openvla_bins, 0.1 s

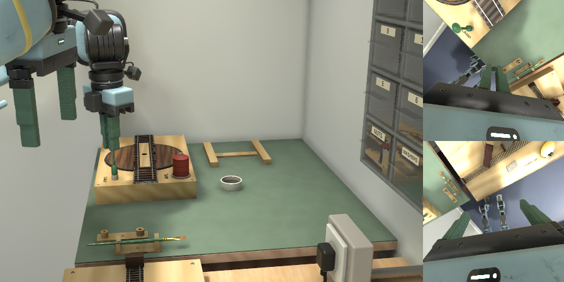R -211 -24 710, 0 95 31, -13 31 -94, 110. L -207 5 1119, 1 95 32, 71 22 -67, 11. Base. Camera 1316, 0 -95 -31

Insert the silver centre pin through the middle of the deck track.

128 128 128 128 128 128 255 130 122 146 128 138 131 20 128 128 128
